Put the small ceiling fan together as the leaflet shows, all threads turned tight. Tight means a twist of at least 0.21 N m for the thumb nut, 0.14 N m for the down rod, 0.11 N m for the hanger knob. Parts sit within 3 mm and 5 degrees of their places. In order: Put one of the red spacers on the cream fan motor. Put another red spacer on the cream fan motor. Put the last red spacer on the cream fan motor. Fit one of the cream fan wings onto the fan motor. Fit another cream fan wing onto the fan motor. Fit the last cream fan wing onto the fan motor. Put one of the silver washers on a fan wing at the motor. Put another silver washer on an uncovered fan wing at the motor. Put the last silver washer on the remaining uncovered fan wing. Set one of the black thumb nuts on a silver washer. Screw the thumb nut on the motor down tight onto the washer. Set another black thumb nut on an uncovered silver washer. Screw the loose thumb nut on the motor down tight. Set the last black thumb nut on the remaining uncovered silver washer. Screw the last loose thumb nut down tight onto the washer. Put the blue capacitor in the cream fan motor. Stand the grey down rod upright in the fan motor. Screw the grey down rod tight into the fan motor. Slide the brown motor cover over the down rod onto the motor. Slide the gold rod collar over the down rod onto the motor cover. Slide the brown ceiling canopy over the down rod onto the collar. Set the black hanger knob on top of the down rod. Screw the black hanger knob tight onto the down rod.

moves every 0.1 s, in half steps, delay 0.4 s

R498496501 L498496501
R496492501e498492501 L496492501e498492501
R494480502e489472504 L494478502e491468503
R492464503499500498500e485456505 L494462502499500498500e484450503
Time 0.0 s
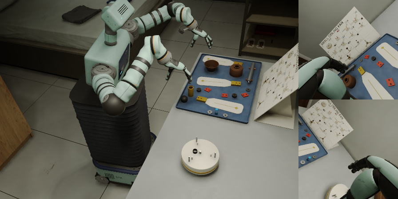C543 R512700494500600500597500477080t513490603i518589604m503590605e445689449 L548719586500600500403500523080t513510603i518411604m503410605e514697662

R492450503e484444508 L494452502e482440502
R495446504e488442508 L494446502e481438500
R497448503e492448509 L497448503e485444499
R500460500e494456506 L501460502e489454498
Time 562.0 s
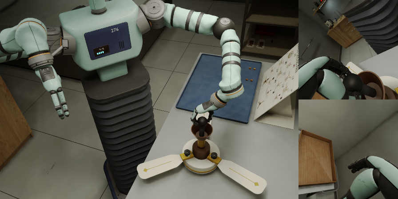C543 R424635394500600500539500408080t513490603i518589604m503590605e346614436 L533719447500600500599500487035t512484604i518436605m503437604e557655508

L499500504502610498500
L499500504500610498500
L499500504500608498500t501476493e483492479
L500500502500608498500e491482488
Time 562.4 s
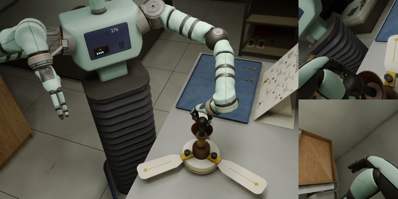C543 R424635394500600500539500408080t513490603i518589604m503590605e346614437 L532719447499600500558500419035t513484604i518436605m503437604e548655494

L500500502500610498500e502486500
L501500504500608500500
L501500504500608500500t501484496i500511498m500504499
L500500502500608500500t500496500i500503500m500501500
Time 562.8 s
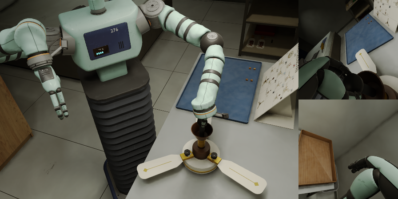C543 R423635394500600500539500408080t513490603i518589604m503590605e346614437 L532719447499600500480500402034t513484604i518436605m503437604e545653490

L500500502500594498500t500501500i500499500m500499500
L500498502498554498500t500502500i500499500m500499500
L500498502498518498500t500501500i500498500m500498500
Lt500502500i500498500m500497500
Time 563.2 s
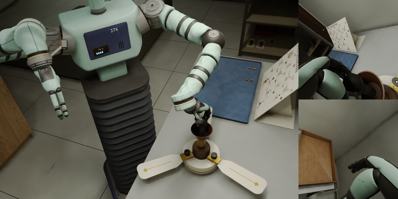C543 R423635394500600500539500408080t513490603i518589604m503590605e346614436 L532719447499600500415500448035t512484604i518436605m503437605e549658497

Lt500506500i500495500m500494500
Lt500507500i500496500m500496500
Lt500504500i500498500
L499498504500480500500
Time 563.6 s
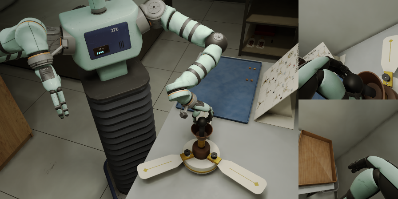C543 R424635395500600500539500408080t513490603i518589604m503590605e346614436 L532719447500600500402500479040t512487604i518434605m503435605e551663501

L499498504500438502500
L500496502500406500500
L500494500500396500500
L498494500500394500500
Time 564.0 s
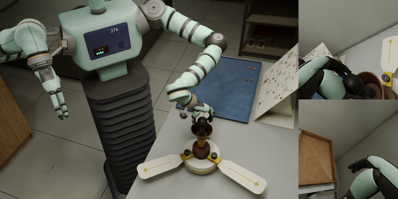C543 R423635394500600500539500408080t513490603i518589604m503590605e346614436 L532720447500600500403500477049t512492604i518430605m503431605e551661500

L498494502500394500500
L501494504500396500500
L501496504500396500500
L501496504500396500500
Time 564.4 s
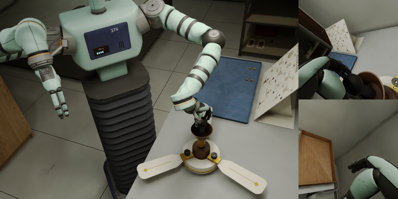C543 R423636394500600500539500408080t513490603i518589604m503590605e346614436 L532720447500600500440500420049t512492604i518430605m503431605e545651490

L501498504498396500500
L500498502498396500500e534518539
L501498504500396502500e541530554
L501498504500396502500
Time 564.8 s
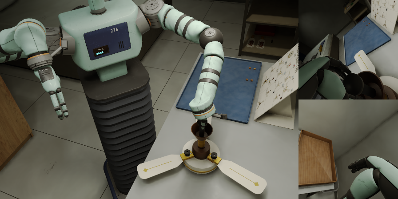C543 R423635394500600500539500408080t513490603i518589604m503590605e346614437 L532719447500600500517500401049t512492604i518430605m503431605e545649490

L501498504498396500500e546522578
L499498506498396500500
L499498506498396500500
L499496504498396500500t501494500i500506500m500505500
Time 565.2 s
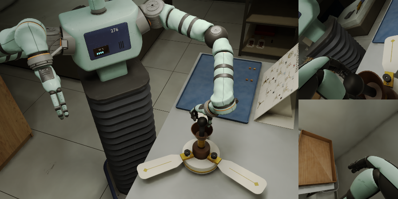C543 R423635394500600500539500408080t513490603i518589604m503590605e346614437 L532719447500600501583500444049t512492604i518430605m503431605e553653501

L498496502498394498500t501489500i500511500m500510500
L497496503498416500500t501493500i499504500m500501500e516470552
Lt501487498i499507499m501502500
L498498502498514498500t502480495i499512497m501504498
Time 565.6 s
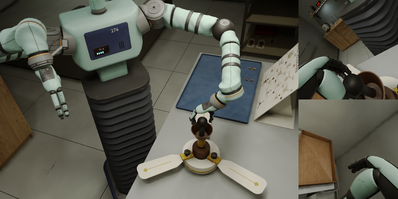C543 R424635395500600500539500408080t513490603i518589604m503590605e346614437 L533719447500600501598500521049t512492604i518430605m503431605e562653520

L498502500500564498500m500505499
L498500500500596500500t501486497i500510498m500503499
L496500501500606500500t501484496i500512498m500504499e470528423
L496500501500608500500t501481495i500514497m500505499
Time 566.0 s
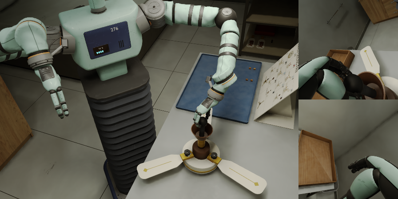C543 R423635395500600500539500408080t513490603i518589604m503590605e346613436 L533719447500600501578500562036t513485604i518436605m503435605e564649525

L497502503500610500500t501480495
L497500503500608500500e452502417
L497500503500608498500
L497502503500608498500
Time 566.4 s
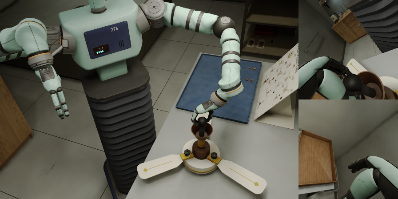C543 R424636394500600500539500408080t513490603i518589604m503590605e346614436 L533719447500600500600500499035t513484604i518436605m503436604e558655510

L497500503500608498500
L497500503500608498500
L498500502500610500500e476500475
L498500502500608500500e486488483
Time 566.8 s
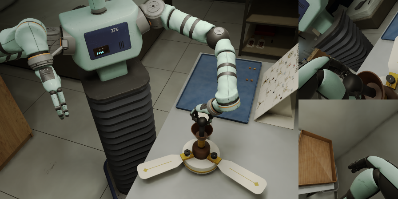C543 R424635394500600500539500408080t513490603i518589604m503590605e346614436 L533719447500600500568500427035t513484604i518436605m503436604e549656495

L499500504500608498500e496486491
L499502504500608498500e508492506
L498502502500608500500
L499500504500608500500t500489498i499508499m500502500
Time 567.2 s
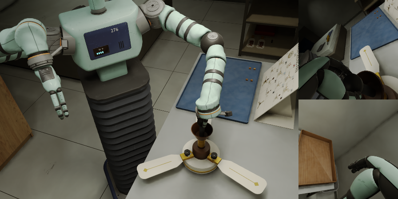C543 R423635394500600500539500408080t513490603i518589604m503590605e346614437 L532719447499600500495500400035t513484604i519436605m503436604e545654490

L501502504500608500500t500499500i500501500m500501500
L500500502500588498500t500501500i500499500m500499500
L501500504500544498500t500502500i500499500m500498500
L500500502t500502500i500498500m500498500
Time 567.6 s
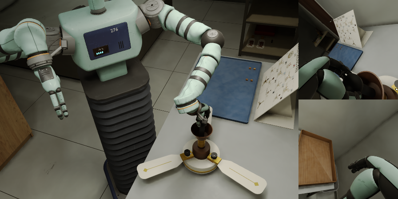C543 R423635394500600500539500408080t513490603i518589604m503590605e346614436 L532719447499600500424500435035t513483604i519436605m503436604e548656495

Lt500502500i500498500m500497500
Lt499505500i500495500m500496500
Li500497500
Li499498500
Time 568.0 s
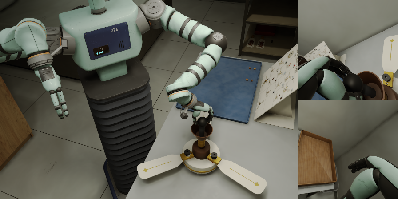C543 R423635395500600500539500408080t513490603i518589604m503590605e346614436 L532720447500600500402500478039t514486604i518434605m503435604e551663501

L499496504500490500500
L499496504500452500500m501499501
L498496502500418500500
L500496498500404500500
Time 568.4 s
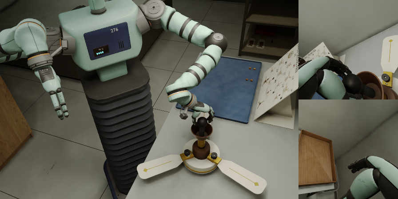C543 R423636394500600500539500408080t513490603i518589604m503590605e346614436 L532720447500600500402500479047t513491604i518430605m503431604e551663501

L500494500500402500500
L500494502500404500500
L501494504500404500500
L499494504500404500500
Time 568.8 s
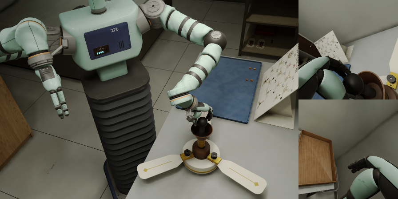C543 R424635395500600500539500408080t513490603i518589604m503590605e346614436 L532720447500600500420500440049t513492604i518430605m504430605e547654493

L501496504500404500500
L501496504498404500500
L501498504498404500500
L500498502500404500500
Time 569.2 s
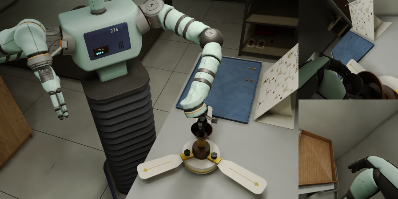C543 R423636394500600500539500408080t513490603i518589604m503590605e346614437 L532719447500600500483500401049t513492604i518430605m504430605e544649489

L501498504500404502500e538530549
L499498504498404502500
L501498504498404500500e543524572
L501496504500404500500
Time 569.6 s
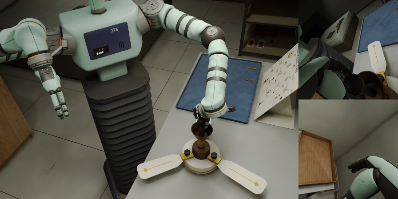C543 R423635394500600500539500408080t513490603i518589604m503590605e346614437 L532719447501600500554500416049t513492604i518430605m504430605e548649493

L499498504500402500500t500495501i500504501m500504500
L499500504498404500500t500494501i500510501m500510500
L498498502498418500500t500495500i500505500m500505500
L498496502498456500500t500496500i500505500m500505500
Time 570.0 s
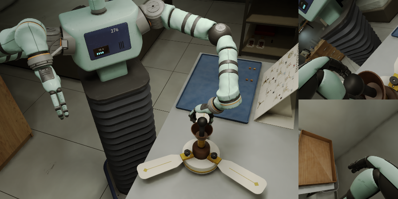C543 R424635394500600500539500408080t513490603i518589604m503590605e346614437 L532719447500600501597500475049t513492604i518430605m504430605e558654509

L498496502498504498500t500499500m500501500
L498498502498558498500t500496499i500506499m500502499
L498500502500596500500t500491499i500508499m500503499
L498500502500608500500m500504499e460516415
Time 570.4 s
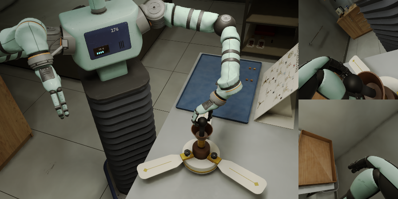C543 R424635395500600500539500408080t513490603i518589604m503590605e346614436 L532719447500600501592500539039t513487605i518435606m504436606e563652521

L498500500500610500500t501490499i500508499
L498500502500610498500m500504499
L498500502500610498500
L498500502500612498500t499491498
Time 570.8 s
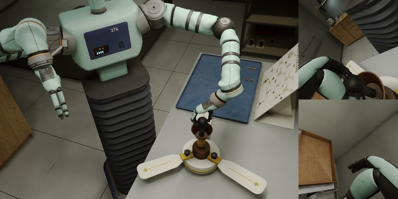C543 R424635394500600500539500408080t513490603i518589604m503590605e346614436 L532719447500600500600500492036t513486605i518437606m504437605e558656509

L498502502500612498500e463494453
L500502502500610498500
L500500502500610498500e483494479
L500500502500612498500e494488491
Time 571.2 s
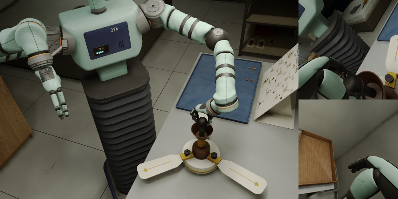C543 R423635394500600500539500408080t513490603i518589604m503590605e346614436 L532719447499600500561500421036t514486605i518437606m504438605e548656495

L502500502500612498500t495491499i500509498e502486498
L502498502500610498500
L500496502500610498500t497495500i500505499m500502500
L498496502500612500500t500499500i500501500m501500500
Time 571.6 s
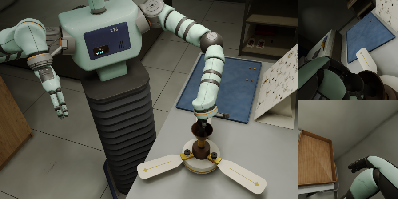C543 R423635394500600500539500408080t513490603i518589604m503590605e346614436 L532720447499600500483499401035t516485604i518436606m503438605e545654490

L500496500500598500500t502502500i500500501m500498500
L500496500498554498500t502504500i500501500m500497500
L496496499498516498500t501505500i500501500m500497500
Lt501504500i501500500m500497500
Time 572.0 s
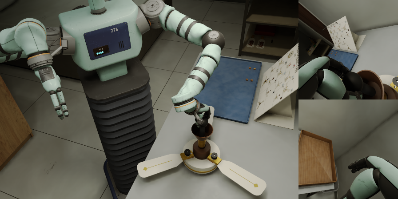C543 R423635394500600500539500408080t513490603i518589604m503590605e346614436 L532720447500600500415500447034t514484604i518435606m503439605e549659497

Lt500506500i501497499m500494500
Lt498504500
L500494500
L503490497t497501500m500498500
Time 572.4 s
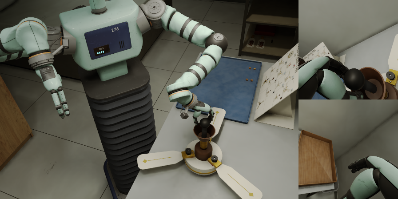C543 R424635395500600500539500408080t513490603i518589604m503590605e346614436 L533720447500600500402500479040t516487604i517431606m503436605e551663501

L507492494i501502500
L507494494
L503496497500480500500
L502498500500446500500i499501500
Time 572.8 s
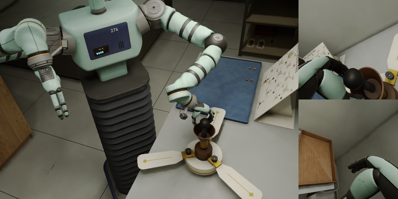C543 R423635394500600500539500408080t513490603i518589604m503590605e346614436 L533720446500600500402500479049t514491604i518428605m503431605e551663501

L500498500500422500500t500494500i499506500m500505500
L498496500500414500500t500489500i499511500m500510500
L498494502500434500500t500493500i500504500m500502500
Lt501486498i500509499m500503499
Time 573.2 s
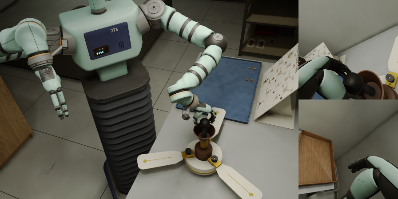C543 R423635394500600500539500408080t513490603i518589604m503590605e346614436 L534719445500600500405500468049t513492604i518429605m503430605e549659497

Lt502479494i499515497m500506498
Lt502478494i499516497m500508498
Lt502475493i499520496m501511498
hold
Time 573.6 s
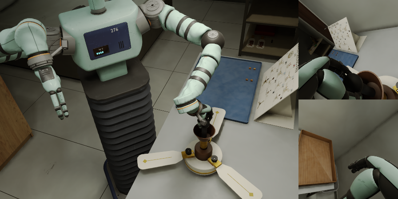C543 R424636394500600500539500408080t513490603i518589604m503590605e346614436 L534719445500600500435500424038t512484604i518434605m503434605e545653491

L498498502t502475492i499521495
L498500502
L498502502500504500500
L498504502500510500500
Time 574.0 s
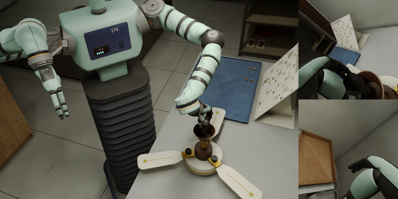C543 R424635394500600500539500408080t513490603i518589604m503590605e346614437 L534719445500600500434500424034t513482604i519435605m504436605e546653491

L498504502500514500500
L498504502500520500500
L498504502500524500500
L498502502500528500500
L500502500500522500500
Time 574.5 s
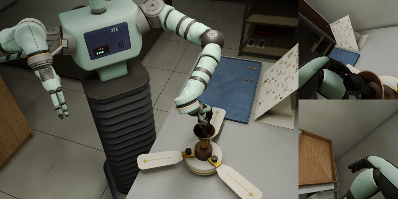C543 R423635395500600500539500408080t513490603i518589604m503590605e346614436 L534719445500600500431500427034t514482604i519435605m504436605e546654491

L500502500500512502500t496475492i499520495
hold
Lt493476492m501507498
hold
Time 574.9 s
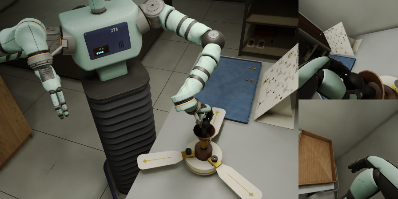C543 R423635395500600500539500408080t513490603i518589604m503590605e346614436 L534719445501600500420501440033t518482604i518435605m503437605e547655493

L500502500498498500500t496488497i500511498m501504499
L500502500498492500500t501500500i500501500m500501500
L500502500500490500500t501501500i500499500m500499500
L498502500500490500500t501501500i500499500m500499500
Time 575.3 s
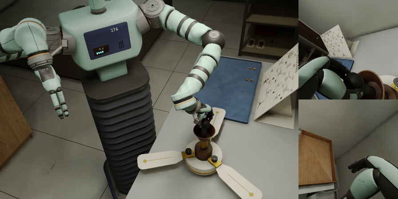C543 R423635394500600500539500408080t513490603i518589604m503590605e346614436 L534719445500600501419500442033t518482604i517434605m503437605e547656494

L500502500500492500500t500502500i500499500m501498500
L500500502500494500500t500503500i500498500m501498500
L498490502t499508500i500494500m501494500
L498476502t497513500i501489500m500487500
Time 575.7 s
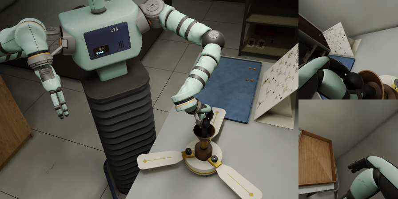C543 R423635395500600500539500408080t513490603i518589604m503590605e346614436 L534720445500600500423500436037t519484604i517432605m502435605e547655493

L501464504t496517500i501485500m500482500
L501452504t496514500m500487500
L496444511t497509500i500496500m500494500
Re502502498 L488442527i500501500e508438508
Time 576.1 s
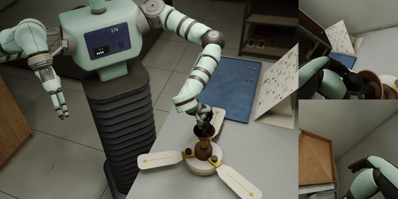C543 R424636394500600500539500408080t513490603i518589604m503590605e346614436 L534718445500600500425500434051t518491604i517426605m503429605e547653492

L480448546t498501500
L474460564
L469468573e512446524
L468470575e507448521
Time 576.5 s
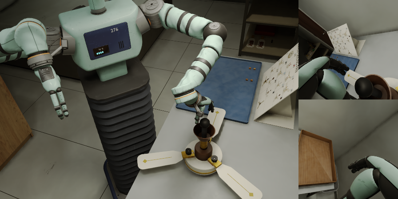C543 R423635394500600500539500408080t513490603i518589604m503590605e346614436 L533707447500600500425500434076t514505604i518416606m503416605e548642493

L469472571
L473476562
L477480552
L481484541
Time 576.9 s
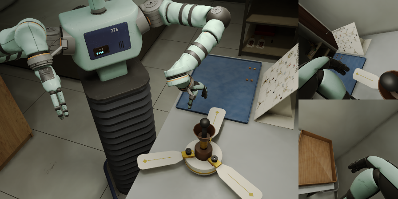C543 R423635394500600500539500408080t513490603i518589604m503590605e346614436 L526700462500600499425500434075t513505604i518417605m503416605e551630499

L488488527
L495494513
hold
hold
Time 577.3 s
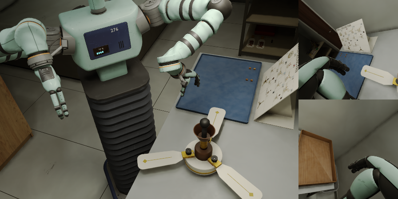C543 R423635394500600500539500408080t513490603i518589604m503590605e346614436 L521695473500600500425500434075t513505604i518417605m503416605e553625503

hold
hold
hold
hold
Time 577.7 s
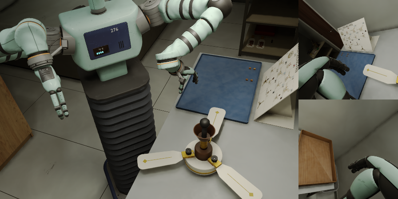C543 R423635394500600500539500408080t513490603i518589604m503590605e346614436 L521695474500600500425500434075t513505604i518417605m503416605e553624503

hold
hold
hold
hold
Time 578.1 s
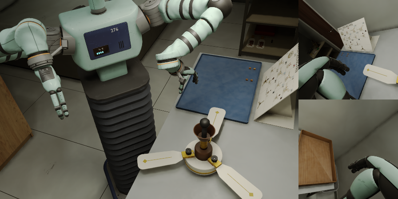C543 R423635394500600500539500408080t513490603i518589604m503590605e346614436 L521695474500600500425500434075t513505604i518417605m503416605e553624503

hold
hold
hold
hold
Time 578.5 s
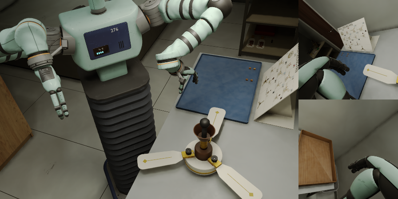C543 R423635394500600500539500408080t513490603i518589604m503590605e346614436 L521695474500600500425500434075t513505604i518417605m503416605e553624503

done
